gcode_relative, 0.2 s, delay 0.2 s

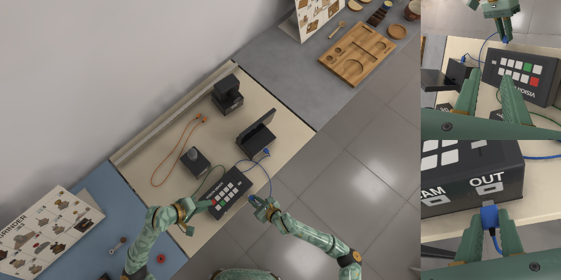R 587 27 886, 53 55 -64, 72 -69 0, 20. L 529 232 1131, 28 -71 -65, -48 48 -73, 26. Base. Camera 441 175 2129, 33 5 -94, 4 -100 -4

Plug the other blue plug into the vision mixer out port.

T1 G91 G1 X7.3 Y4.1 Z1.8 A-0.7 B0.1 C0.0 S0.0
